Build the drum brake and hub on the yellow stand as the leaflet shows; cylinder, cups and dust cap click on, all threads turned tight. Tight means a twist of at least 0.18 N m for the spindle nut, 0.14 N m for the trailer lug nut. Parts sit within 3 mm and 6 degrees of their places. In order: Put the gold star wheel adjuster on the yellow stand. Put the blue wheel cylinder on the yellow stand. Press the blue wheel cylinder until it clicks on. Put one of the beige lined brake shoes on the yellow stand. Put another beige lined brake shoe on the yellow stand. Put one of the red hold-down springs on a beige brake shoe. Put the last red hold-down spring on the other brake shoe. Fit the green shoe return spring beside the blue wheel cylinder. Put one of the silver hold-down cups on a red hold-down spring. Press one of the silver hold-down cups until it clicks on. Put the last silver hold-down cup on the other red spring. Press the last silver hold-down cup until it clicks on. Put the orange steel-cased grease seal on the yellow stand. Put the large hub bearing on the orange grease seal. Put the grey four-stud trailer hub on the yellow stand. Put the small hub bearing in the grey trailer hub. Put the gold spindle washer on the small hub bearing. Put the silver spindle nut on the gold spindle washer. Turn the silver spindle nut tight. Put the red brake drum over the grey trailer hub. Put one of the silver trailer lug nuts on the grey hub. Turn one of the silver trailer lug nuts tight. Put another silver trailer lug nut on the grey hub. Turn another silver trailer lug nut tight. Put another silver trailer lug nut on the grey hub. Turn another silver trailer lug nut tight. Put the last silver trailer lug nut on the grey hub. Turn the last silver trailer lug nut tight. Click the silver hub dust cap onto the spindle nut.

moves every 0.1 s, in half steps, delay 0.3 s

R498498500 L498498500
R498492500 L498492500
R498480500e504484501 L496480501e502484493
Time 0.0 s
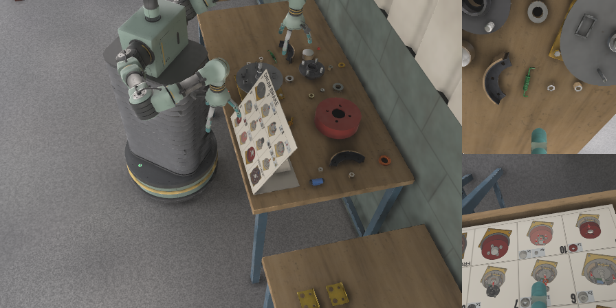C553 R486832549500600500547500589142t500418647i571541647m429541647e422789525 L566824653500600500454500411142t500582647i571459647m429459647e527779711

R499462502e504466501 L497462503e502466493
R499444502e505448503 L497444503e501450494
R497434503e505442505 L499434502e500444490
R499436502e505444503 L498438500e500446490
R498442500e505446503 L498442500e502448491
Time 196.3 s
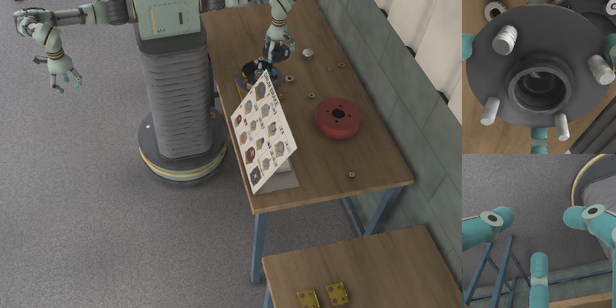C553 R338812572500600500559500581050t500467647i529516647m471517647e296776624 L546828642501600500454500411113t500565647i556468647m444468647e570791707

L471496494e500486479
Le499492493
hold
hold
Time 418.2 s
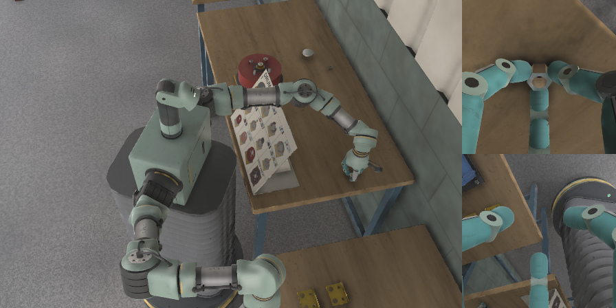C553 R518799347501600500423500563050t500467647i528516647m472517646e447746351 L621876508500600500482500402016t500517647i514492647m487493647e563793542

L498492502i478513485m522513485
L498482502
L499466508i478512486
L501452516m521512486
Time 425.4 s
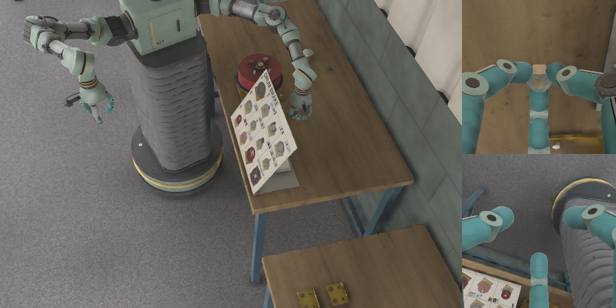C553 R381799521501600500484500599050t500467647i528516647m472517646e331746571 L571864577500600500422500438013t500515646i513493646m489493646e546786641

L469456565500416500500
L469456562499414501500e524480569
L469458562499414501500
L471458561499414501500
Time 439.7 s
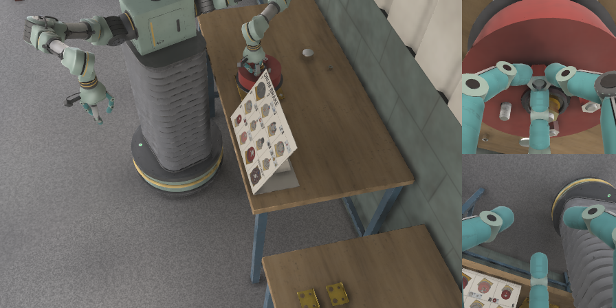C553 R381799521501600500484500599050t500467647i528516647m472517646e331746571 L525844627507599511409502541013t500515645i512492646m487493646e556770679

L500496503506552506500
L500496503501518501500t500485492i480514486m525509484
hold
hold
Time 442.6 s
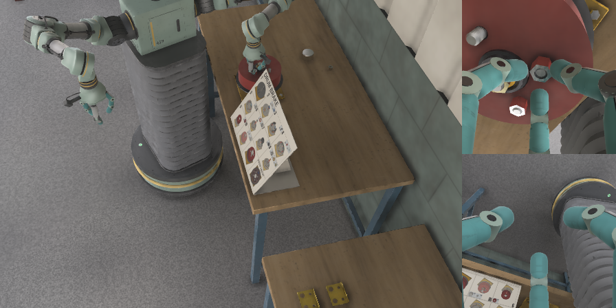C553 R381799521501600500484500599050t500467647i528516647m472517646e331746571 L525840627508599512483513402024t500520647i517490647m482490647e558776680

L500498503490360485500
L499498501490360485500
L499498501489360483500
L499498501489360483500
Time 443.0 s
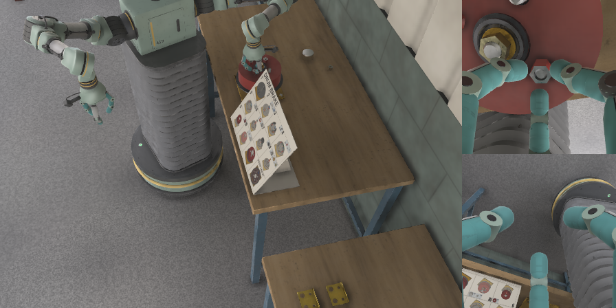C553 R381799521501600500484500599050t500467647i528516647m472517646e331746571 L525840627508599512553506416024t500520647i517490647m482490647e558778680

L500498503489360483500
L500498503489362483500e503520497
L500498503490362485500
L500498503490360485500
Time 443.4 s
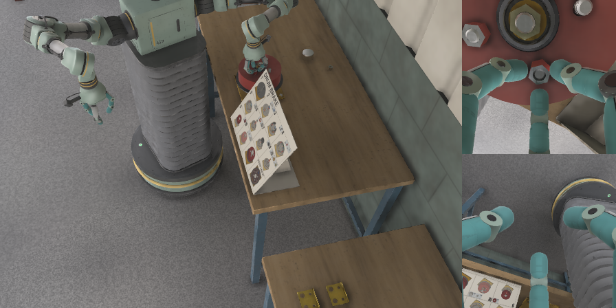C553 R381799521501600500484500599050t500467647i528516647m472517646e331746571 L525840627508599512598494482024t500520647i517490647m482490647e559782679

L499500501490366485500
L500512503493392487500
L499522501494426492500
L500520503497460494500
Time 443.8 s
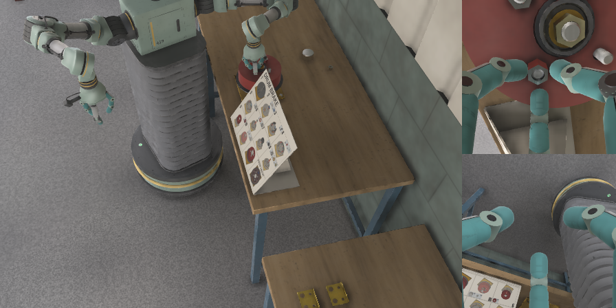C553 R381799521501600500484500599050t500467647i528516647m472517646e331746571 L525840627507599512578487561024t500520647i517490647m482490647e559786679

hold
hold
hold
hold
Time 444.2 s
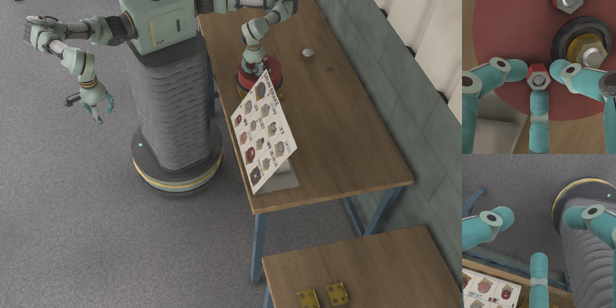C553 R381799521501600500484500599050t500467647i528516647m472517646e331746571 L525843627508599512545486588024t500520647i517490647m482490647e559791678

hold
hold
L499498501
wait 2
L499498501500502500500t500495500i496503500m505502500
L499498501500504500500
L499498501499508501500t500495500i495503500m505503500
L500498503500518503500t500499500i495503500m505503500
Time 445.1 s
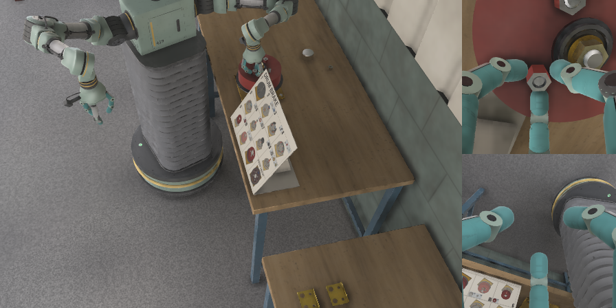C553 R381799521501600500484500599050t500467647i528516647m472517646e331746571 L525843627508599512545486588022t500519647i517490647m483491647e559791678

L500498503504556507500t500495498i494503497m506503497
L500500503509598511500t500488494i486508491m514508491
L500500503510628515500t500481490i479513485m522512485
L500498503511640517500t500481489i479514484m523512484
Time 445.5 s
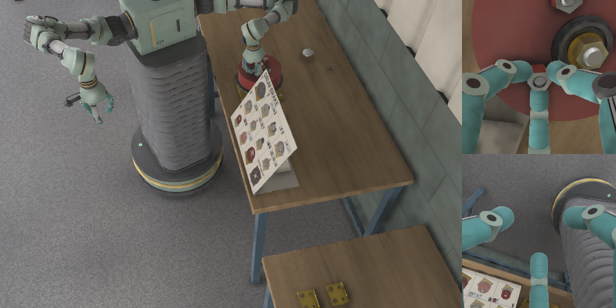C553 R381799521501600500484500599050t500467647i528516647m472517646e331746571 L525843627508599512551486585016t500516648i514492648m486492648e559791678

L500498503511644517500t500482490i479514485m522511485
L499498501511646517500
L499496501511646517500
L499496501511646517500e496466499
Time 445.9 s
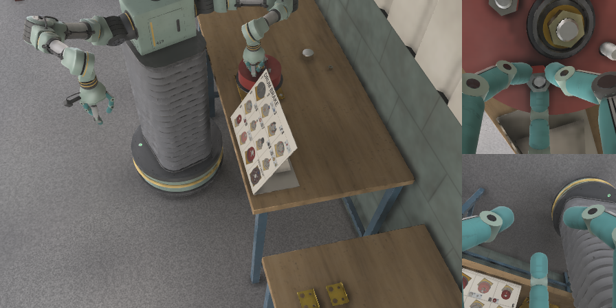C553 R381799521501600500484500599050t500467647i528516647m472517646e331746571 L525844627508599512596489527013t500514646i512492646m487493646e559788679

L500496503513646518500
L500496503513646518500
L499496504513646518500
L499496504511646517500i479515484
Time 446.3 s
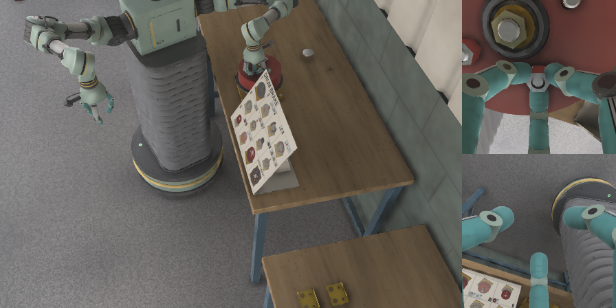C553 R381799521501600500484500599050t500467647i528516647m472517646e331746571 L525844627508599512583500444013t500514646i513492647m487493646e559783679

L499496504511646517500
L499498504511646517500
L499498504513646518500
L500498503513646518500
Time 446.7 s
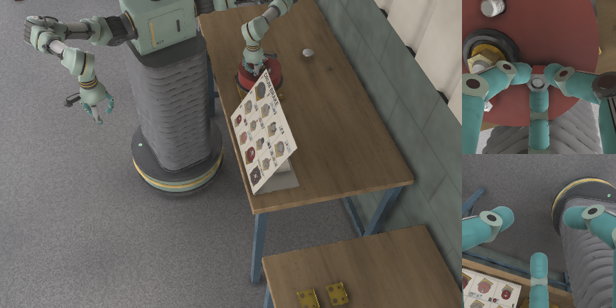C553 R381799521501600500484500599050t500467647i528516647m472517646e331746571 L525844627508599511500511401013t500513645i512492647m487493646e558778679

L500498503513646518500t500485492i478516483m523512485
L500498503511646517500
L500498503511646517500e493474493
L500498503511646517500i479516484m524512484
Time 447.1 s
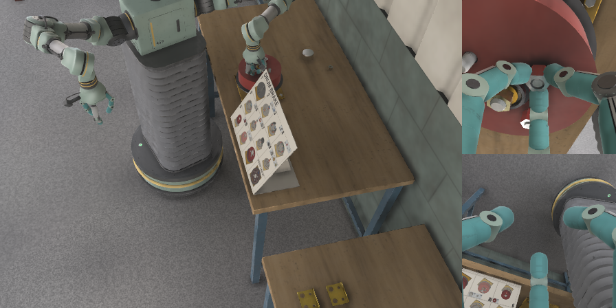C553 R381799521501600500484500599050t500467647i528516647m472517646e331746571 L525844627507599512423513437013t500513645i512492647m487492647e557774679

L500498503511646517500
L500498503511646517500
L500498503511646517500
L500496503511638514500
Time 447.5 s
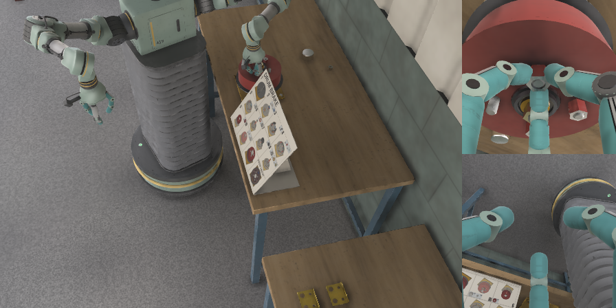C553 R381799521501600500484500599050t500467647i528516647m472517646e331746571 L525844627507599511402505519013t500514645i512492646m486493647e556770679

L500496503509598511500i481515486m525511484
L500498503506552506500
hold
hold
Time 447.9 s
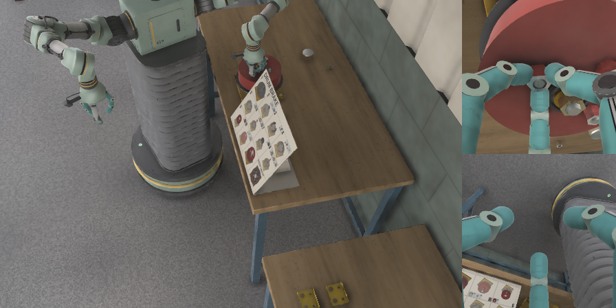C553 R381799521501600500484500599050t500467647i528516647m472517646e331746571 L525844627508599511444495583013t500514646i512492646m487493647e555767679

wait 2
L500496503500498500500t500491496i490508494m513505493
L500494503499492499500t500499500i499500500m501500500
L500482503499478496500t500501500i501499500m499499500
L500474503497458494500t500503500i502499500m498499500
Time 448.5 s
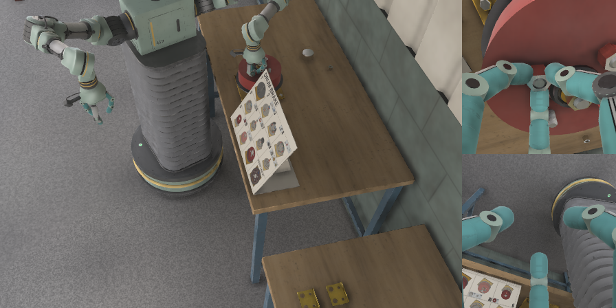C553 R381799521501600500484500599050t500467647i528516647m472517646e331746571 L525844627507599512451493587013t500514646i512492646m487493647e555767679

L499474501494424492500t500503499i502499499m497499499
L499484501491392486500
L500494503490372485500i502499500m498499500e501510496
L501498501489364483500t500501500m499499500
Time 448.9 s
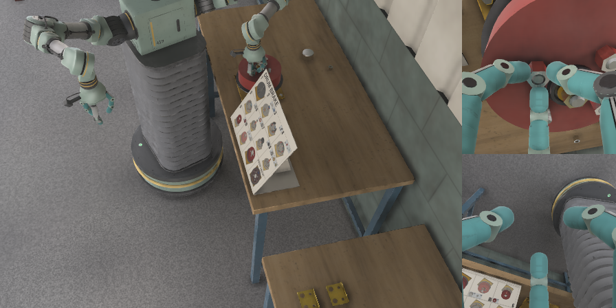C553 R381799521501600500484500599050t500467647i528516647m472517646e331746571 L525841627508599512438496578018t500517646i515491646m485492647e555766680

L501498501489362483500
L500498503489360483500t500501501i501500501
L500498503489360483500
L499498501489360483500
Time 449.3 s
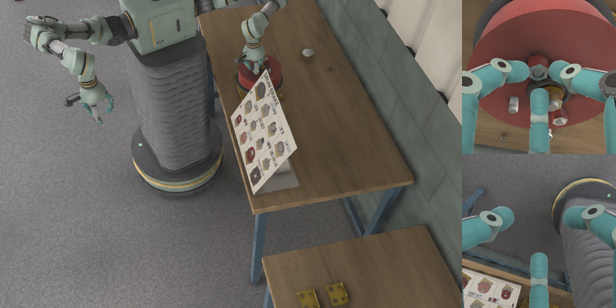C553 R381799521501600500484500599050t500467647i528516647m472517646e331746571 L525840627508599512403505525022t500519646i516490646m483491646e555768680

L499498501489360483500
L499498501489360483500
L500498503489360483500e504516499
L500498503489360483500
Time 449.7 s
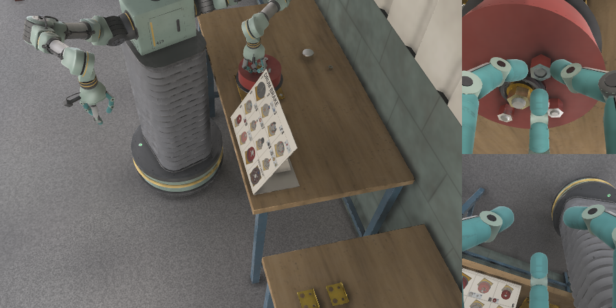C553 R381799521501600500484500599050t500467647i528516647m472517646e331746571 L525840627508599512417513445024t500520647i517490647m483490646e556771680

L500498503489360483500
L499498504489360483500
L499498501489360483500
L499498501489360483500
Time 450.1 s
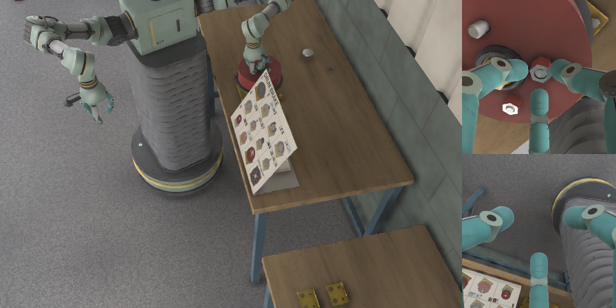C553 R381799521501600500484500599050t500467647i528516647m472517646e331746571 L525840627508599512486513402024t500520647i517490647m483490646e557774680

L499498501489360483500
L500498503489360483500
L500498503489360483500e503516497
L500498503489360483500
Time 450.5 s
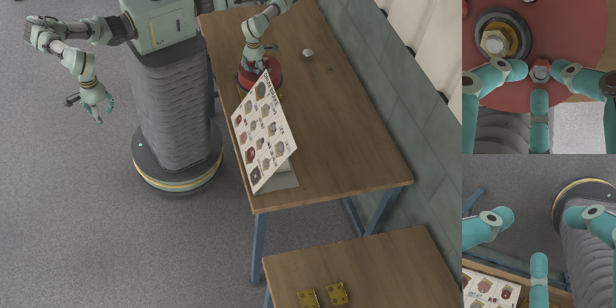C553 R381799521501600500484500599050t500467647i528516647m472517646e331746571 L525840627508599512564504424024t500520647i517490647m483490646e558778679

L499498501490360485500
L499498501490360485500
L500498503489360483500
L500500503489364483500
